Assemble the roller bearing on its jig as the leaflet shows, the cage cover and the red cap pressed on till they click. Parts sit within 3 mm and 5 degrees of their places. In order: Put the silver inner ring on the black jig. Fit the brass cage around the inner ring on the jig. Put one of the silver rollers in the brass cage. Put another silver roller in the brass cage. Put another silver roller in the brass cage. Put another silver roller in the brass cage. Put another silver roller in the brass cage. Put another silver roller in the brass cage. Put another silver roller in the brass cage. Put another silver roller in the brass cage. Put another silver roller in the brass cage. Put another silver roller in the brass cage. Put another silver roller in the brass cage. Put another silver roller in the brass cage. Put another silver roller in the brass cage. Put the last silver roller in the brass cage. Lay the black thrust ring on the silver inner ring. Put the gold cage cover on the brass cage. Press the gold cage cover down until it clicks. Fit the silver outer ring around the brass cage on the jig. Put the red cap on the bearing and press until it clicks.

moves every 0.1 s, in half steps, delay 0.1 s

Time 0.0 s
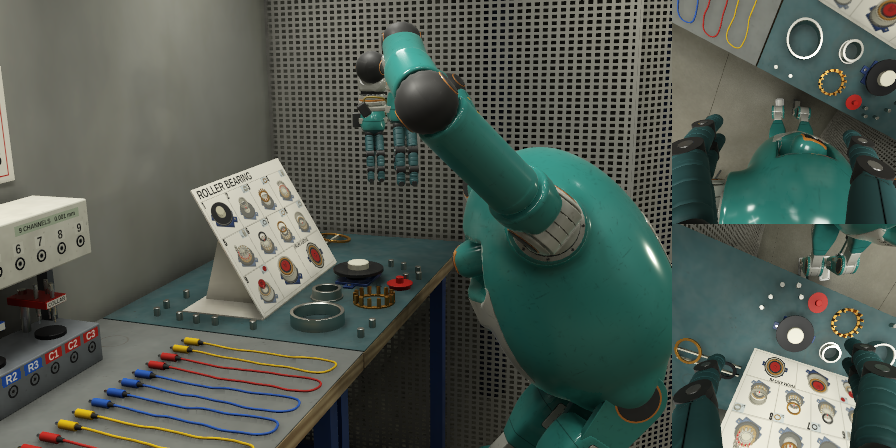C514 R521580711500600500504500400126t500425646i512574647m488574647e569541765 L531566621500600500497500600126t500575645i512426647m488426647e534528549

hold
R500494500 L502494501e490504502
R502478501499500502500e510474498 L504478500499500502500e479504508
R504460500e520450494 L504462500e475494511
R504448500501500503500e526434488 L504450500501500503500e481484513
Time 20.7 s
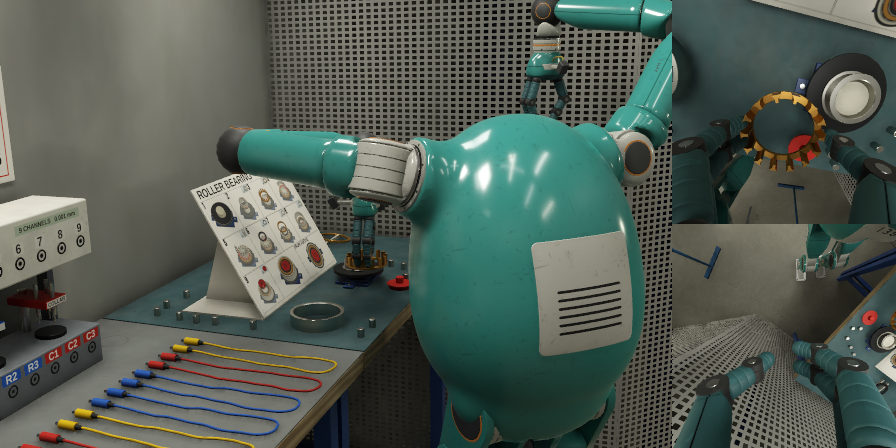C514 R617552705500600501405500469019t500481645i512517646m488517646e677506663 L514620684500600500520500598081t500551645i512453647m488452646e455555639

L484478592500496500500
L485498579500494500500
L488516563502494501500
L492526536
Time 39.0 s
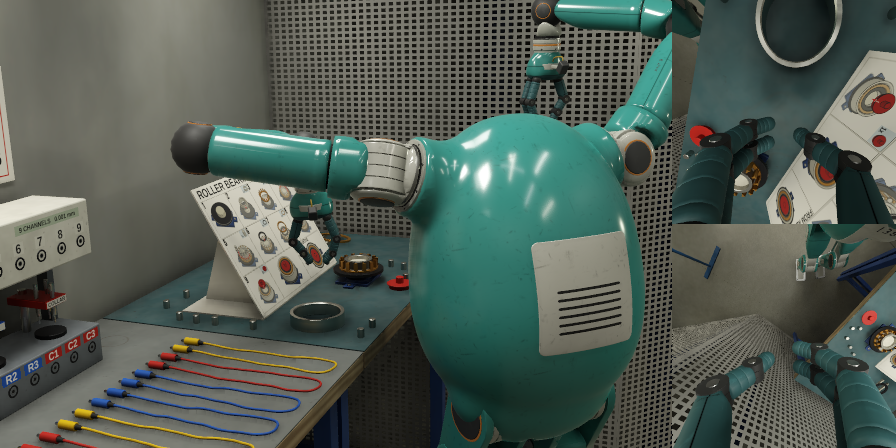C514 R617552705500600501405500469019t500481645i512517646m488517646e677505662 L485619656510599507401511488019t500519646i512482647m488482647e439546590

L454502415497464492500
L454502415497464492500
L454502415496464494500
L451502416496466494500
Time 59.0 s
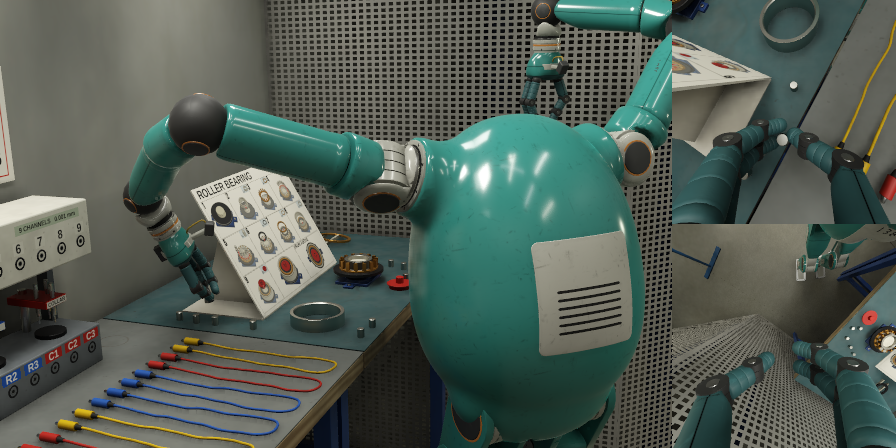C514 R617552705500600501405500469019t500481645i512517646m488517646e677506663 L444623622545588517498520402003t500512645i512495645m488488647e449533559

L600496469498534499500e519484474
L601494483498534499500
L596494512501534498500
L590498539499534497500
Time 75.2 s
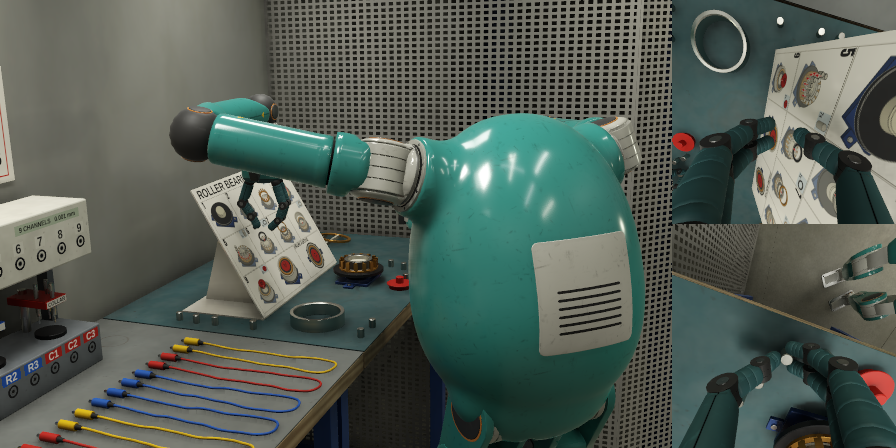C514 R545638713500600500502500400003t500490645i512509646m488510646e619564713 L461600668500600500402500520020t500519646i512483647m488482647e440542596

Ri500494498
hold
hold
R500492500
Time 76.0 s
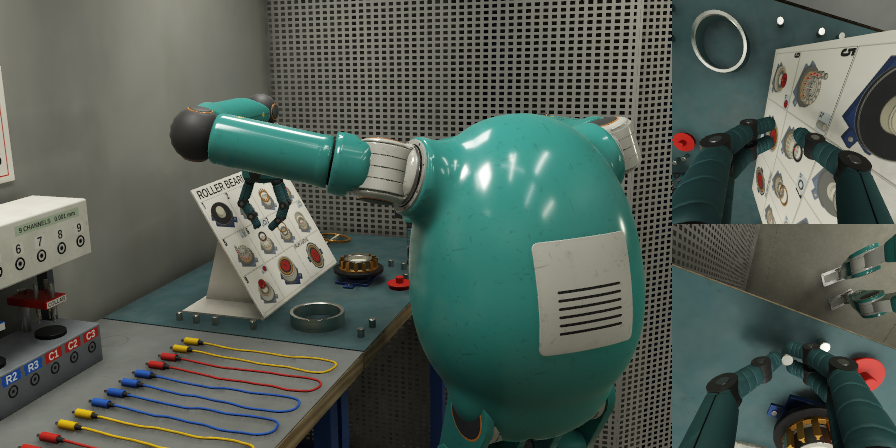C514 R538630712500600500502500400002t500490645i512509646m488510646e614561712 L461600668500600500402500520020t500519646i512483647m488482647e440543596

R411456492e415482478
R414464491e420486474
R426474492e429490472
R445486494
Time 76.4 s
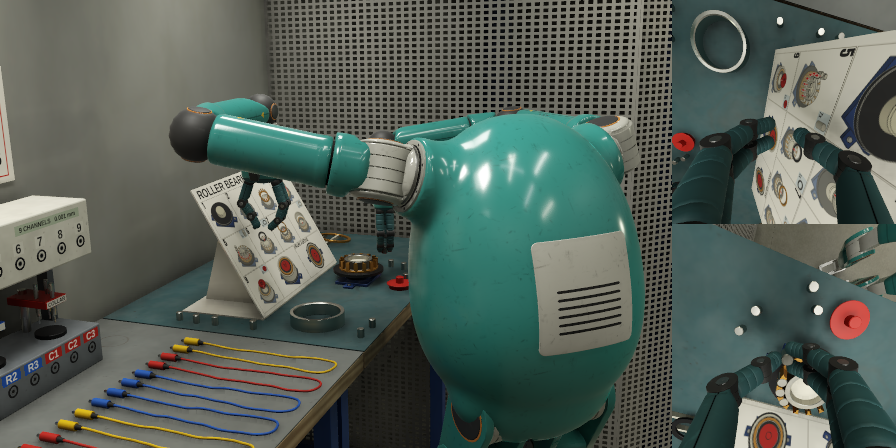C514 R522623710500600500502500400002t500490645i512509646m488510646e596558707 L461600668500600500402500520020t500519646i512483647m488482647e440543596

R462492496
R481500498
hold
hold
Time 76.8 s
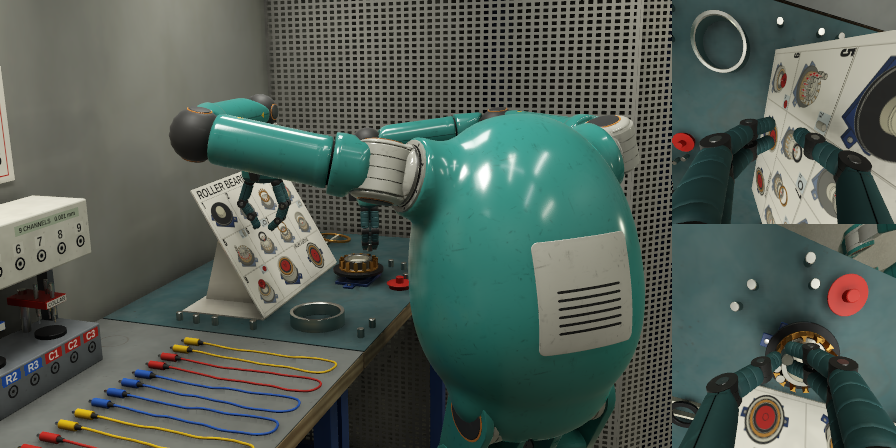C514 R517622710500600500502500400002t500490645i512509646m488510646e591558704 L461600668500600500402500520020t500519646i512483647m488482647e440543596

hold
R504504502501500503500
R505508503
R505514503
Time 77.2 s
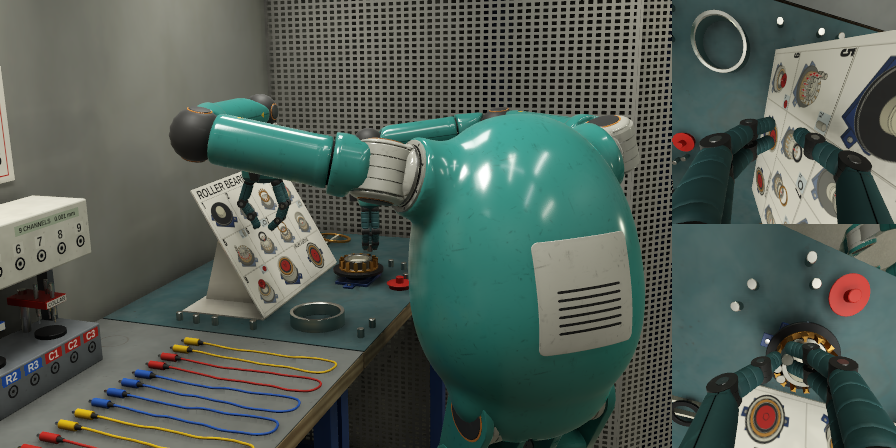C514 R517623710499600500502500400002t500490645i512509646m488510646e592558705 L461600668500600500402500520020t500519646i512483647m488482647e440543596

R502516501
R500512500
hold
hold
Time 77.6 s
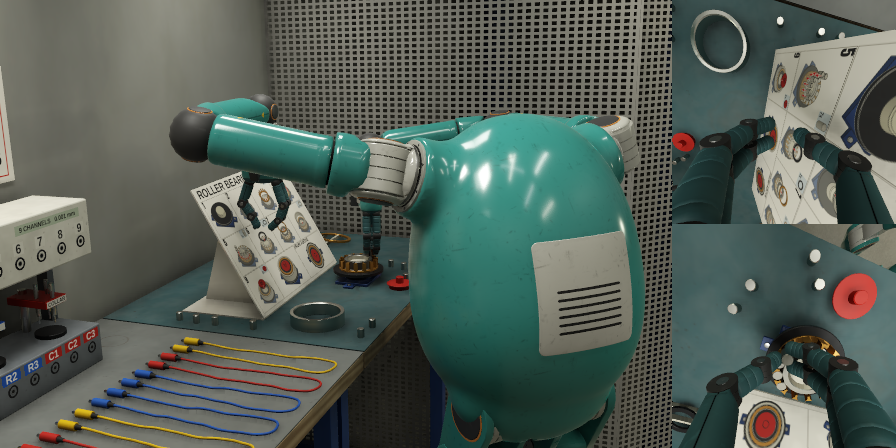C514 R517625710499600500502500400002t500490645i512509646m488510646e592559705 L461600668500600500402500520020t500519646i512483647m488482647e440543596

Rt500506497i500496498m500495498
Rt500502499i500499499m500498499
R500498500t500499500i500501500m500501500
Rt500498500i500502500m500502500
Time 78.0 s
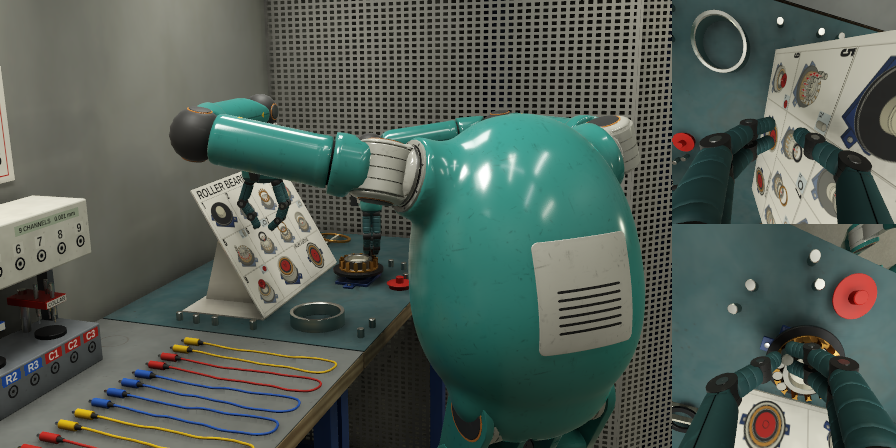C514 R517625710499600500502500400005t500489645i512510646m488511647e592559705 L461600668500600500402500520020t500519646i512483647m488482647e440543596

Rt500497500i500503500m500503500
Rt500496500i500504500m500504500
Rt500494500i500507500m500506500
Ri500505500
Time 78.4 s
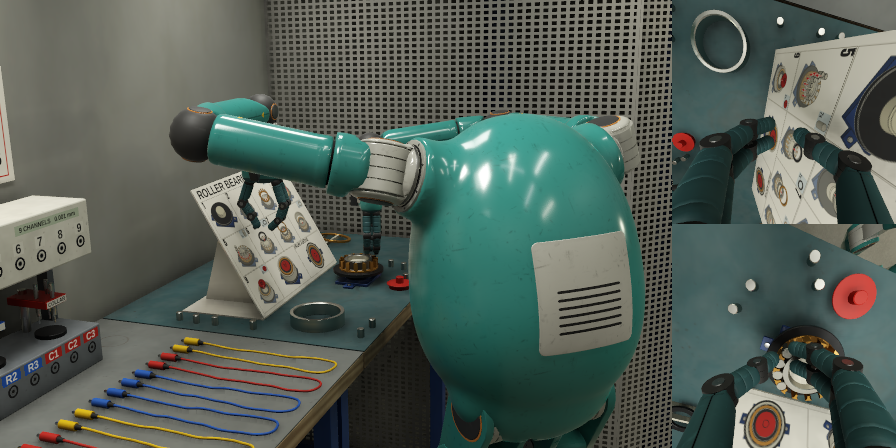C514 R517625710499600500502500400013t500484645i512515646m488515647e592559705 L461600668500600500402500520020t500519646i512483647m488482647e440543596

Rm500503500
Rm500501500
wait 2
R500490500
R503482497500498500500
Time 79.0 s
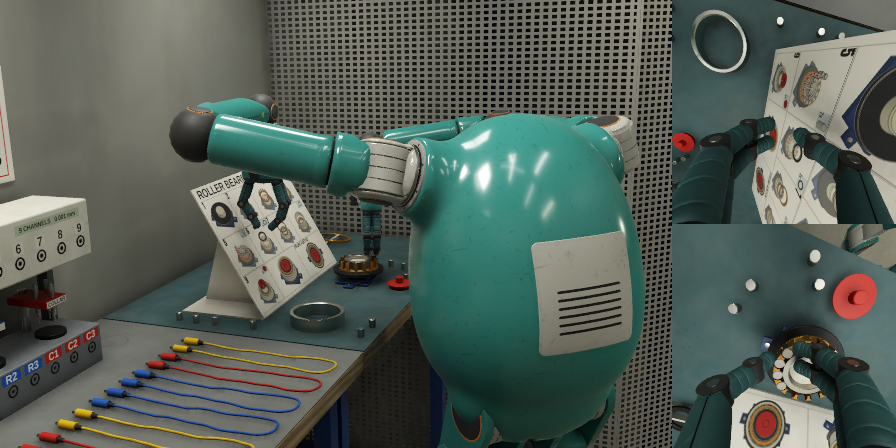C514 R517625710499600500502500400019t500482645i512518646m488518647e593559705 L461600668500600500402500520020t500519646i512483647m488482647e440543596

R527486488501488498500
R554498479499476497500
R573512472498470499500
R581522467500470500500e574500526
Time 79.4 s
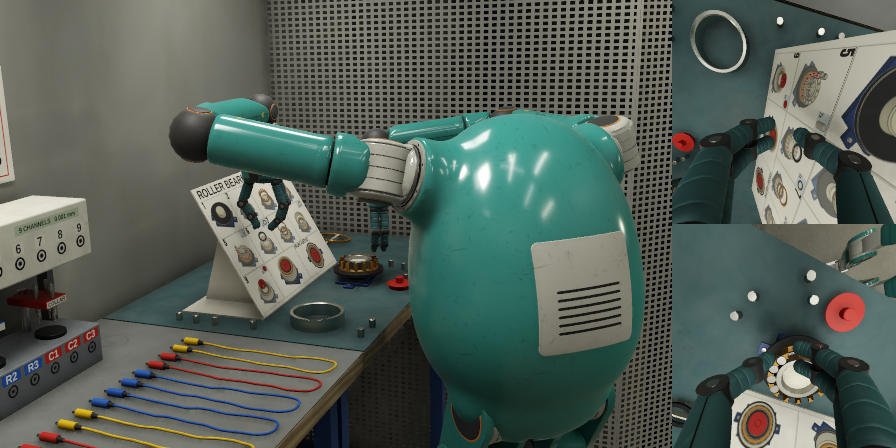C514 R525623707500600500514500401019t500481645i512518646m488518647e602558709 L461600668500600500402500520020t500519646i512483647m488482647e440543596

R574528468499470497500
R560526475499472497500
R543524483498482499500
R527520488
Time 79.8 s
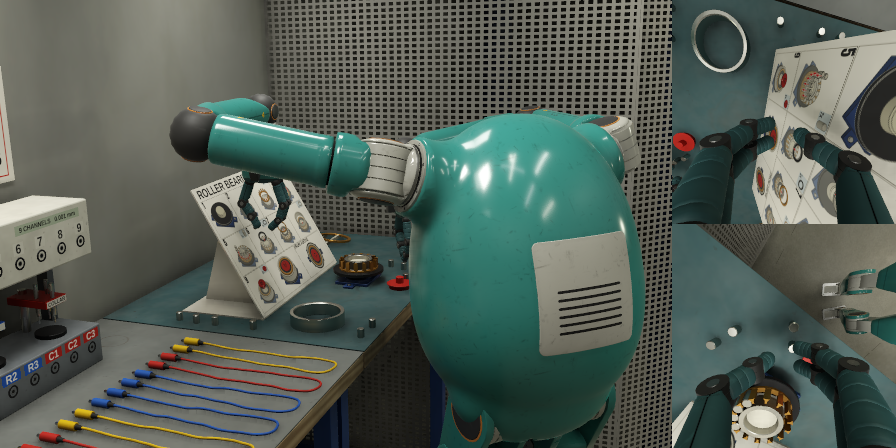C514 R540629701500600501535501406019t500482645i512518646m488518647e614559713 L461600668500600500402500520020t500519646i512483647m488482647e440543596

R513512495
hold
hold
R506510505
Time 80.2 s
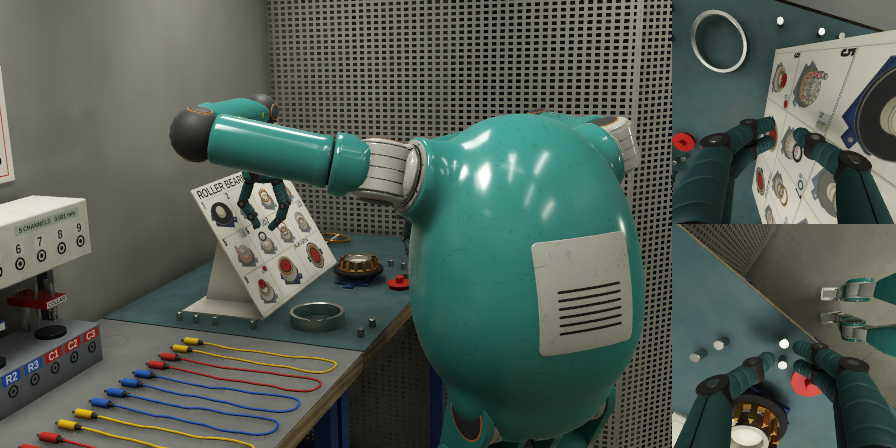C514 R543631700500600500536500407019t500481645i512518646m488518647e616560713 L461600668500600500402500520020t500519646i512483647m488482647e440543596

R511520510500498500500
R509524509
R503524503
R500522500
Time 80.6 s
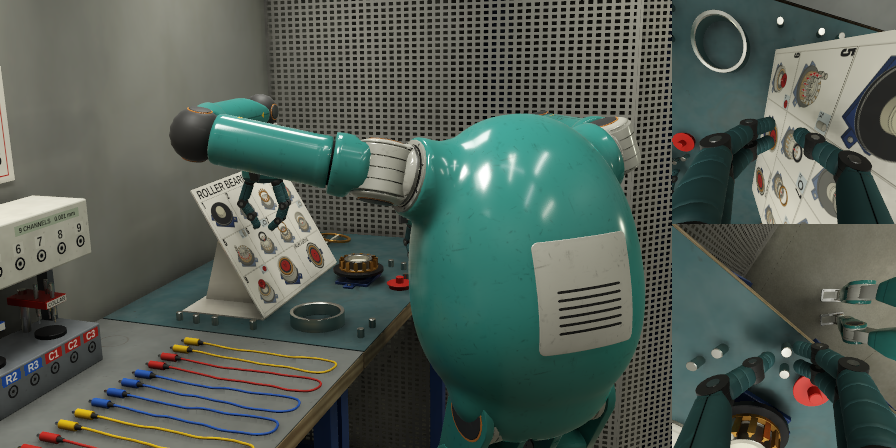C514 R545635702500600500536500407019t500481645i512518646m488518647e617563713 L461600668500600500402500520020t500519646i512483647m488482647e440543596

R499514497
R500506500
hold
hold
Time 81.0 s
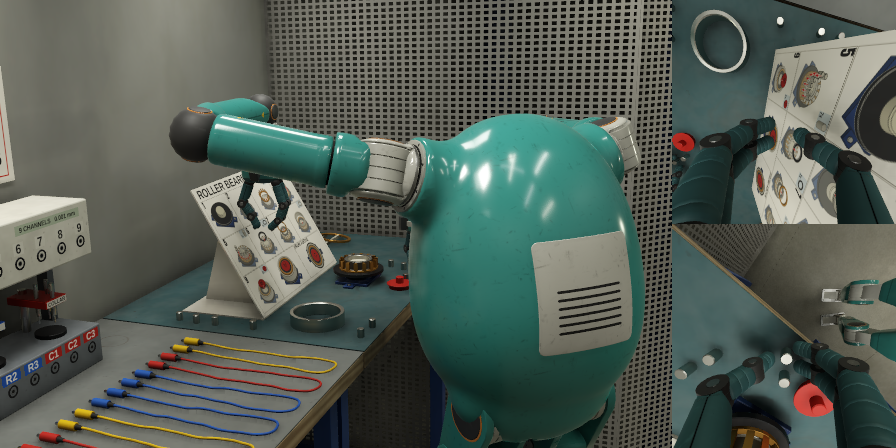C514 R545638701500600500537500407019t500481645i512518646m488518647e617564713 L461600668500600500402500520020t500519646i512483647m488482647e440543596

Rt500504500i500497500m500496500
Ri500496500m500495500
Rt500504500i500496500m500495500
Rt500504500i500496500m500495500
Rt500504500i500496500m500495500
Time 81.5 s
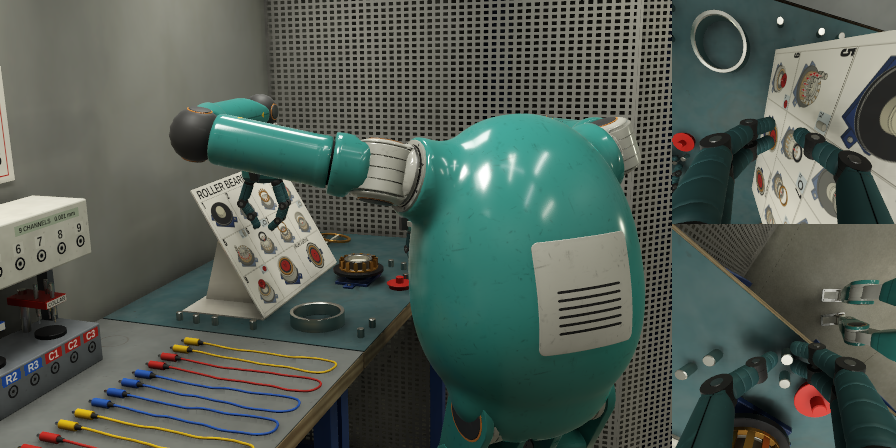C514 R545638701500600500536500407011t500486645i512514646m488513647e617564713 L461600668500600500402500520020t500519646i512483647m488482647e440543596

Rt500504500i500496500m500495500
Rt500499500i500496500m500499500
Rt500499500i500495500
Rt500503499i500499500m500497499
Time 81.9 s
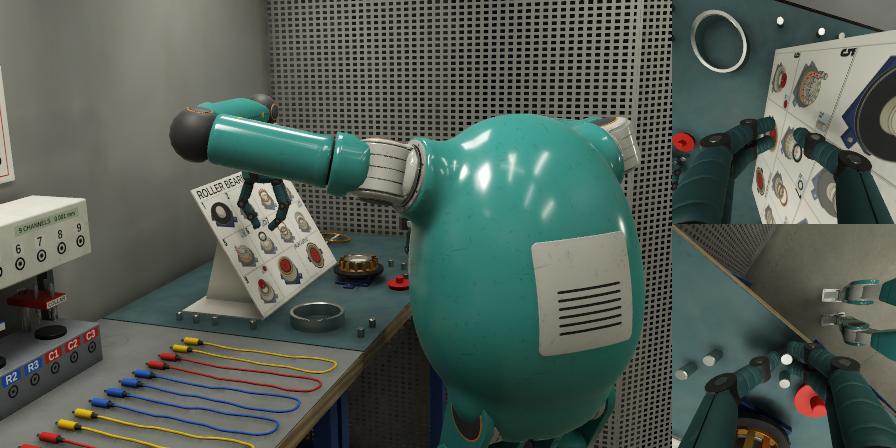C514 R545638701500600500536500407006t500487646i512510647m488511647e617564713 L461600668500600500402500520020t500519646i512483647m488482647e440543596

Rt500508498i500499499m500494498
Rt500508497i500498498
Ri500496498m500494498
hold
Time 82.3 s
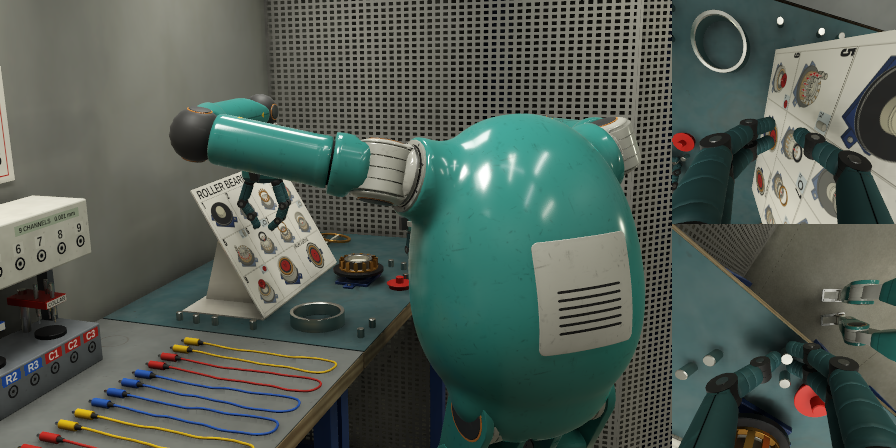C514 R545638701500600500536500407003t500489645i512510646m488510647e617564713 L461600668500600500402500520020t500519646i512483647m488482647e440543596

hold
R500494500
R497482501
R486458502
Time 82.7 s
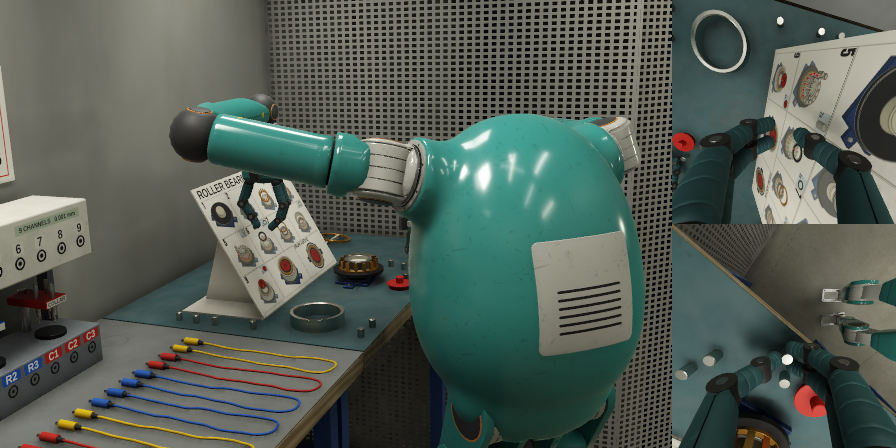C514 R545637701500600500536500407003t500490645i512510646m488510647e617563713 L461600668500600500402500520020t500519646i512483647m488482647e440543596

R469440505
R440442510
R418456515e425476481
R415470516
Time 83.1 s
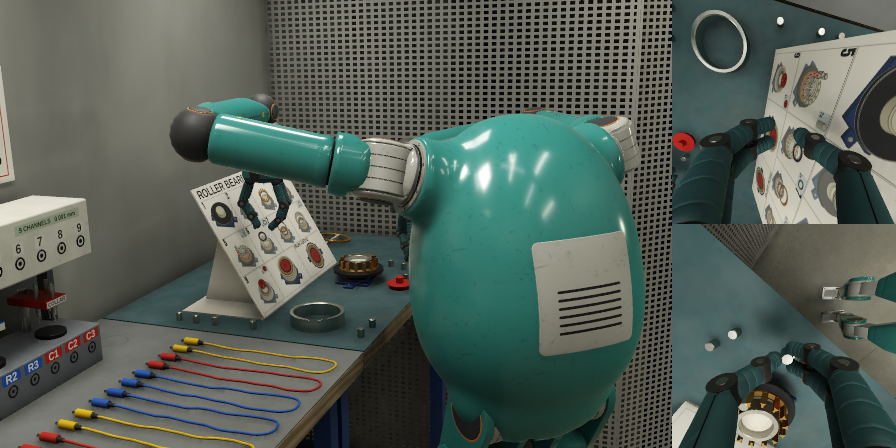C514 R535625703500600500537500407003t500490645i512510646m488510647e606557711 L461600668500600500402500520020t500519646i512483647m488482647e440543596

R425480514
R445494510
R464502507t500507498i500495498m500493497
R482504505t500507497i500494498
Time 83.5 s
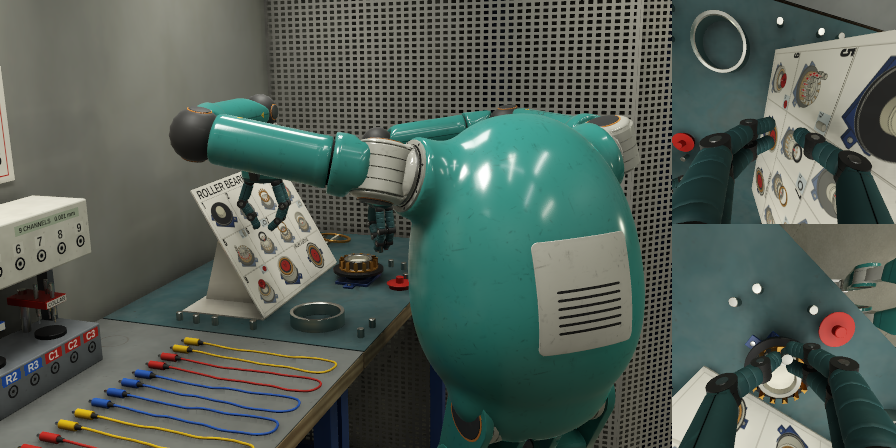C514 R520622706501600500537499407003t500490645i512510646m488510647e594557706 L461600668500600500402500520020t500519646i512483647m488482647e440543596

hold
hold
Rt500505498i500496498
Rm500494498
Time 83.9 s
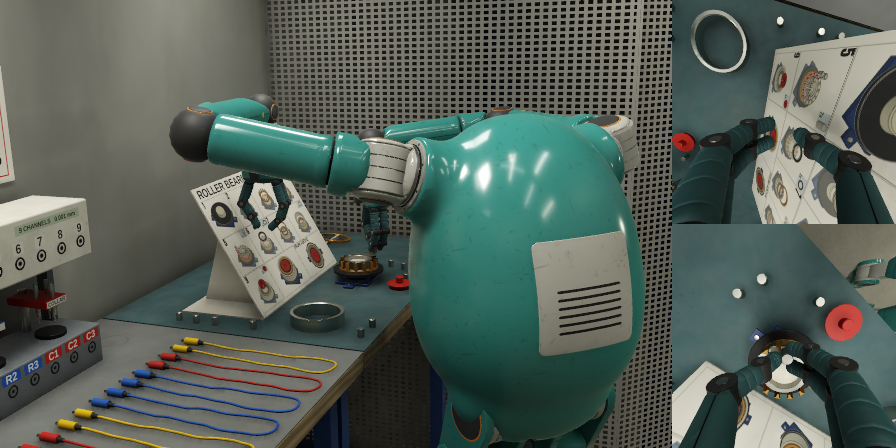C514 R519622706500600500537500407003t500490645i512509646m488509647e594557706 L461600668500600500402500520020t500519646i512483647m488482647e440542596

R502506501
R502510501
R502514501
R500514500
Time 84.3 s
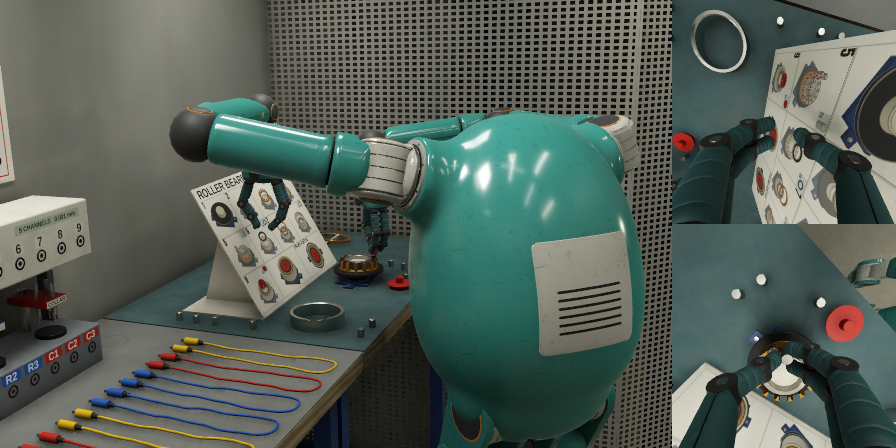C514 R519624706500600500537500407003t500489645i512509646m488509647e594559706 L461600668500600500402500520020t500519646i512483647m488482647e440543596

R500510500
R500504500
hold
hold
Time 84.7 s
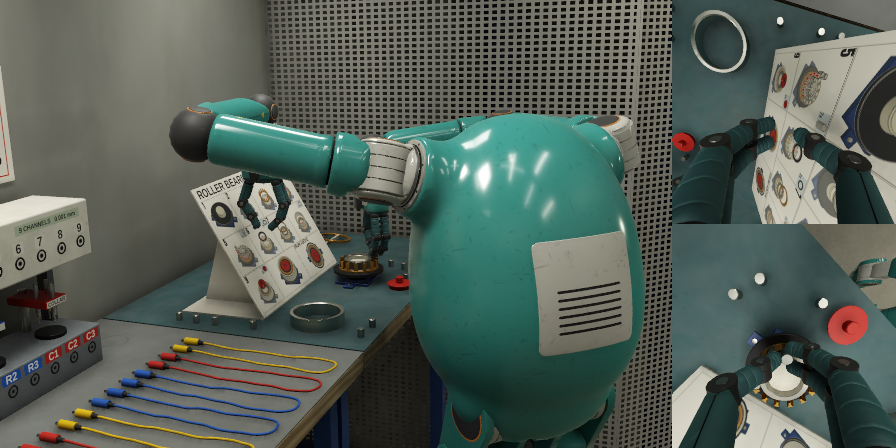C514 R519625706500600500537500407003t500489645i512510646m488509647e594559706 L461600668500600500402500520020t500519646i512483647m488482647e440543596

Rt500503499i500498499m500497499
R500498500t500501500i500499500m500499500
Rt500498500i500502500m500502500
Rt500497500i500503500m500503500
Rt500496500i500504500m500504500
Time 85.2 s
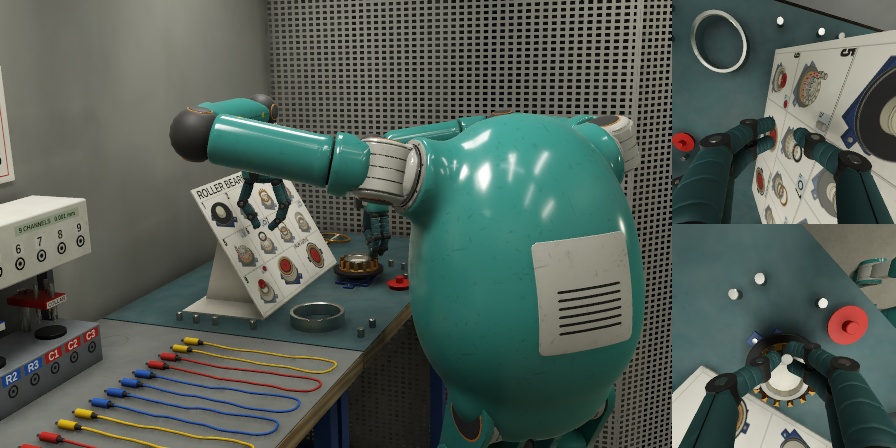C514 R519625706500600500537500407007t500487646i512511646m488511647e594559706 L461600668500600500402500520020t500519646i512483647m488482647e440543596

Rt500494500i500507500m500508500
Ri500505500m500506499
hold
Rm500501500
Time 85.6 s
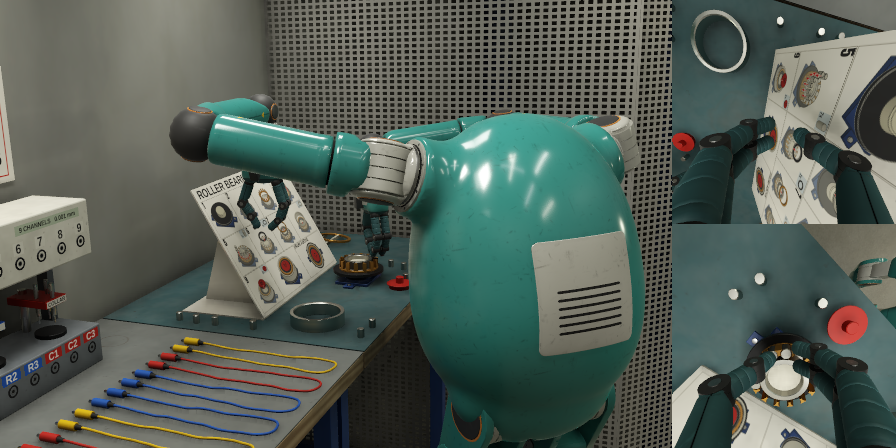C514 R519625706500600500537500407019t500481646i512517646m488518647e594559706 L461600668500600500402500520020t500519646i512483647m488482647e440543596

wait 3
R500490500
R501482498500498500500
R506482496500486500500
R514488493500474500500
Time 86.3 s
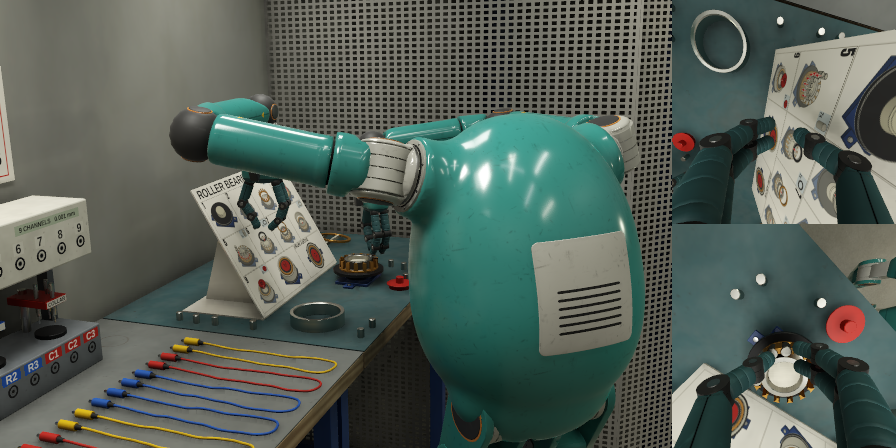C514 R520623706500600500538500408019t500481646i512517646m488518647e595558706 L461600668500600500402500520020t500519646i512483647m488482647e440542596

R519496491500466500500
R523504489500466500500
R527510484500466500500e524498509
R529512485500466500500e526498510
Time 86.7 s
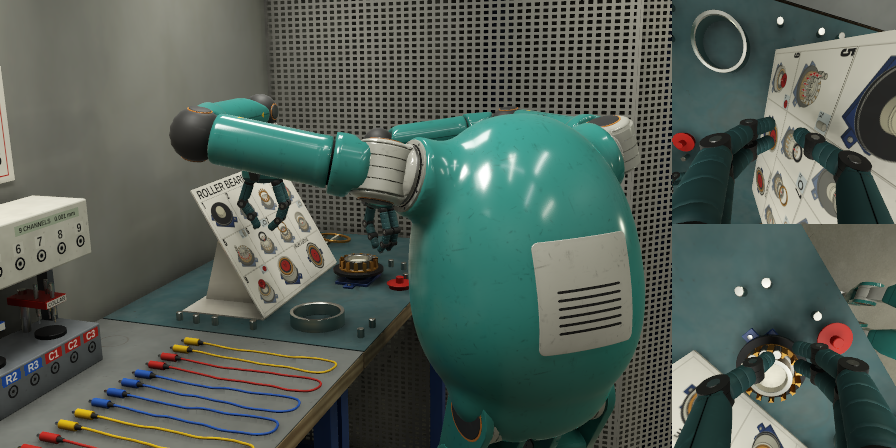C514 R525623703500600500562501422019t500481646i512517646m488518647e600557708 L461600668500600500402500520020t500519646i512483647m488482647e440542596

R529514485500466500500e524502509
R527516484498466499500
R525512485500466500500
R523512489500466500500
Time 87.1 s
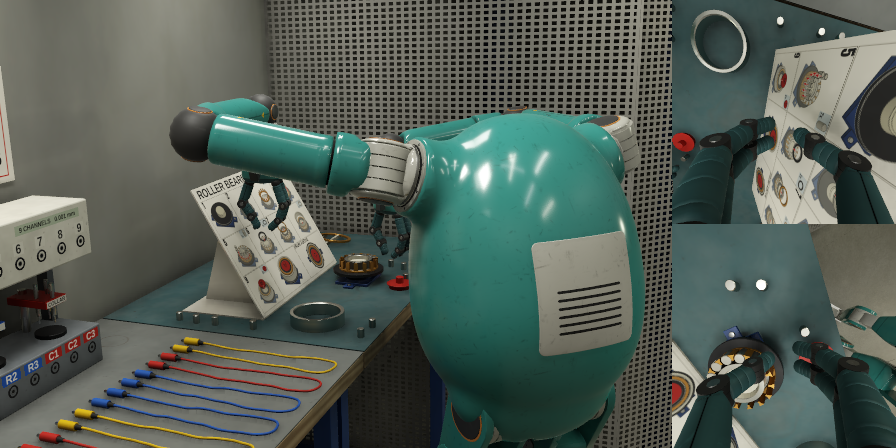C514 R530625700500600500579500438019t500481646i512517646m488518647e605558710 L461600668500600500402500520020t500519646i512483647m488482647e440542596

R520512490500466500500
R518512489500466500500
R516510490500466500500
R514510493500466500500
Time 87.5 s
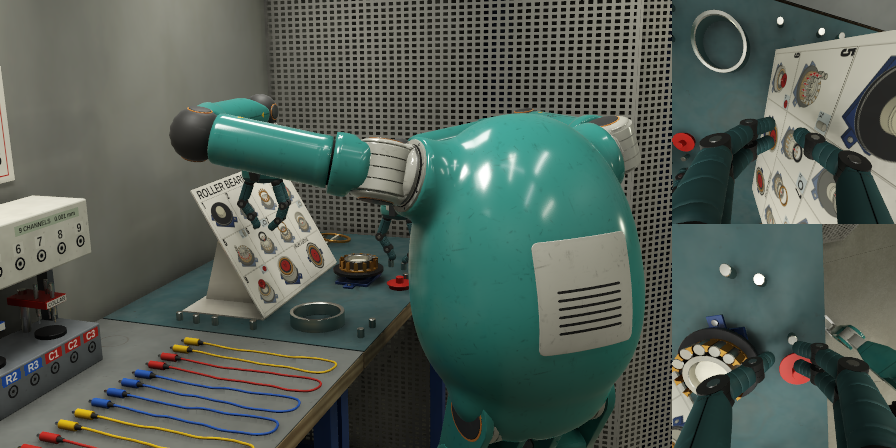C514 R535628698499600500592501461019t500481646i512517646m488518647e609560711 L461600668500600500402500520020t500519646i512483647m488482647e440542596

R511510494500466500500
R509510495498468499500
R506508496498480499500
R503508497
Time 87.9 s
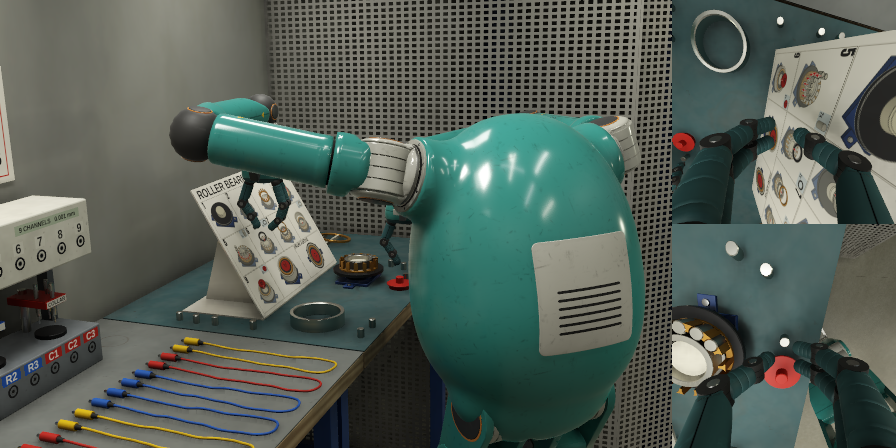C514 R537630697499600500599501484019t500481646i512517646m488518647e610561712 L461600668500600500402500520020t500519646i512483647m488482647e440542596

hold
R500502500
hold
hold
R498508510503500499500
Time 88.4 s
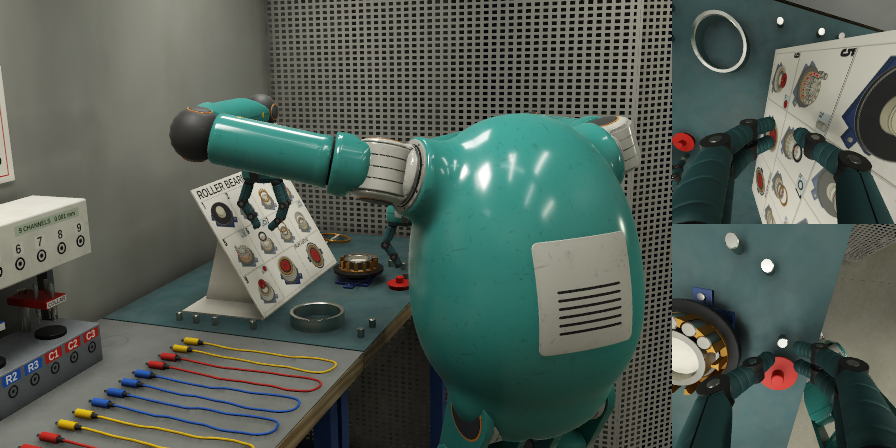C514 R537631696499600499599501485019t500481646i512517646m488518647e610561712 L461600668500600500402500520020t500519646i512483647m488482647e440542596

R495518520
R495524515
R497524505
R500520500
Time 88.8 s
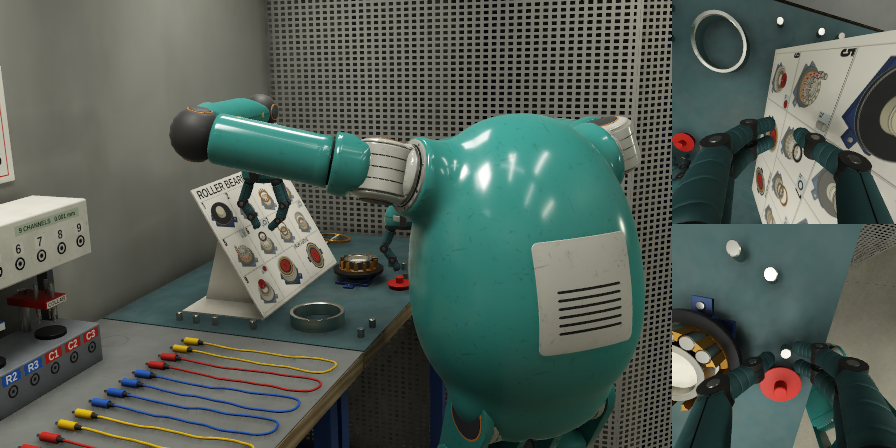C514 R536636699500600500599500485019t500481646i512517646m488518647e609564711 L461600668500600500402500520020t500519646i512483647m488482647e440542596

R501516498
hold
hold
hold
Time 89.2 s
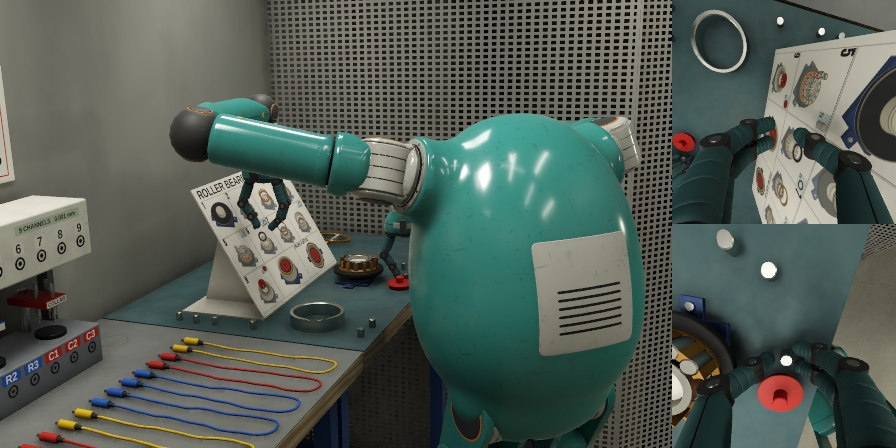C514 R536638699500600500599500485019t500481646i512517646m488518647e609565711 L461600668500600500402500520020t500519646i512483647m488482647e440542596

Rt500505500i500496500m500494500
hold
Rt500505500i500496501m500494500
Rt500505500i500496500m500494499
Rt500505500i500495500m500494500
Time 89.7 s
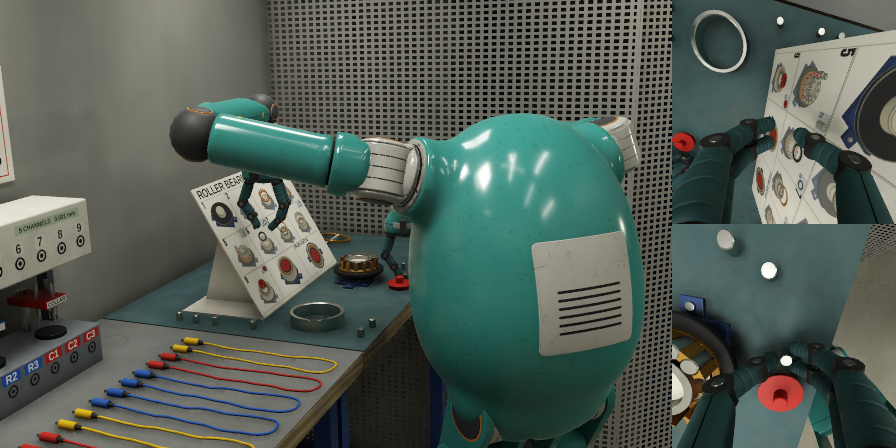C514 R536638699500600501599500485008t500487646i512513647m488512647e609565711 L461600668500600500402500520020t500519646i512483647m488482647e440542596

Rt500500499i500494500m500499500
Rt500499499i500495500
R500502500i500495500
Rt500504499i500499499m500495498
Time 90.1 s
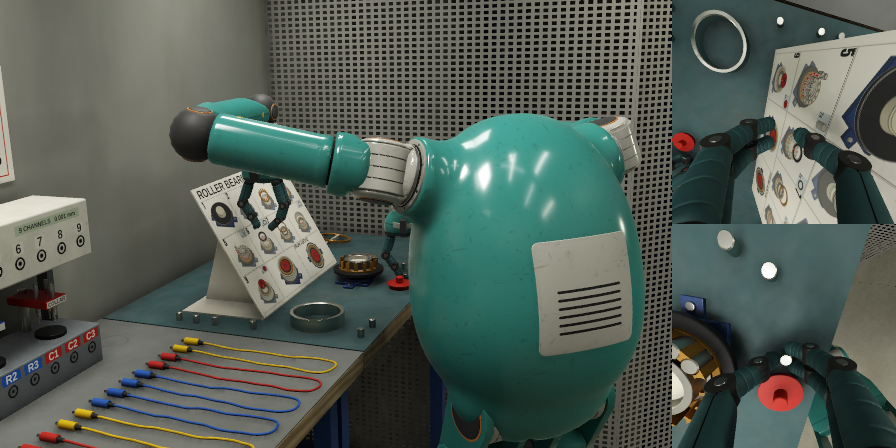C514 R536638699500600501599500485006t500486645i512508647m488511647e609565711 L461600668500600500402500520020t500519646i512483647m488482647e440542596

Rt500508498i500498499m500493498
Rt500511496i500496497m500491497
Rt500508497i500496498m500493497
Rt500505498i500498499
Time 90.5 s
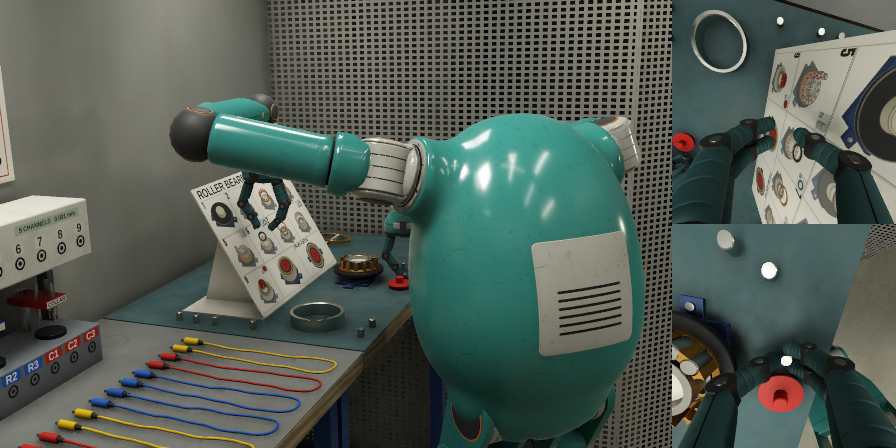C514 R536638699500600501599500485002t500489645i512506646m488511647e609565711 L461600668500600500402500520020t500519646i512483647m488482647e440542596

Rm500493497
hold
hold
R500492500
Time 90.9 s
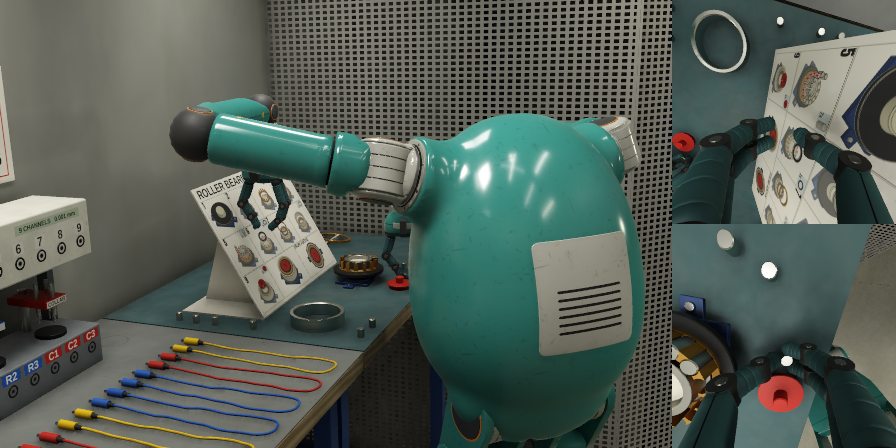C514 R536638699500600501599500485002t500489645i512506646m488511647e609565711 L461600668500600500402500520020t500519646i512483647m488482647e440542596

R499482502500502500500
R492462503500512500500e494472499
R483446503500524500500
R464444505500530500500
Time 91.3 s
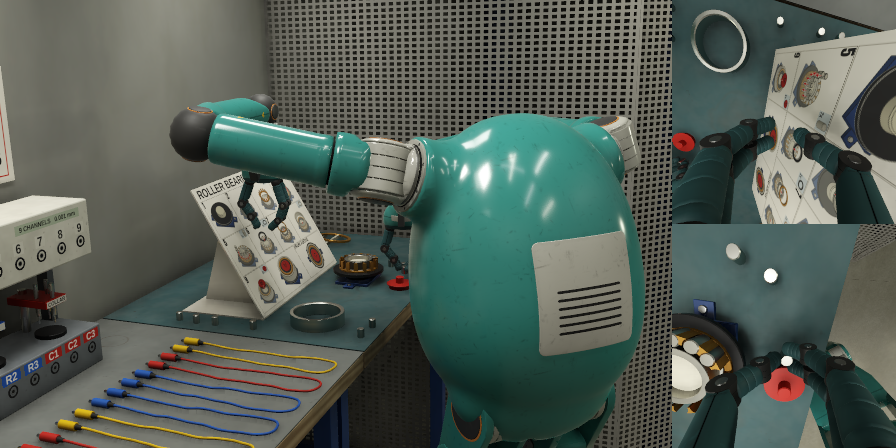C514 R535630700500600501597500476002t500489645i512506646m488511647e608560711 L461599668500600500402500520020t500519646i512483647m488482647e440542596

R447452509498532499500
R440464510498530499500
R446478508500528500500
R460494506500518500500
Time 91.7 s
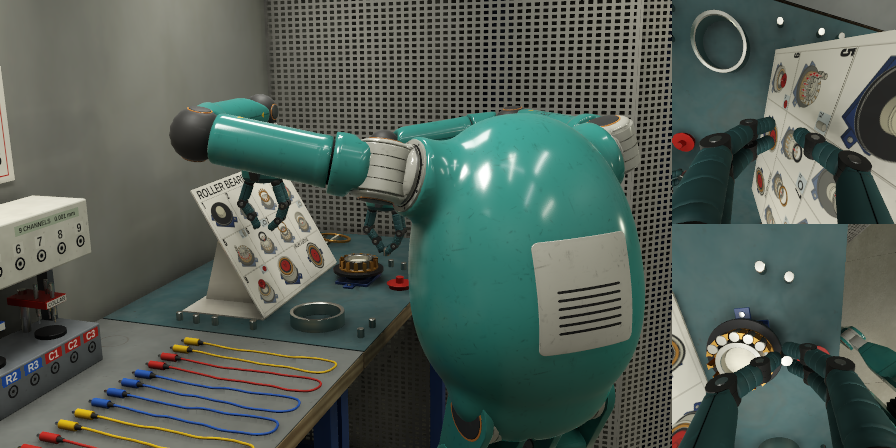C514 R523622701500600500589499454002t500489645i512506646m488511647e597557707 L461600668500600500402500520020t500519646i512483647m488482647e440542596

R473502505
R486502502
R496500500502500501500
hold
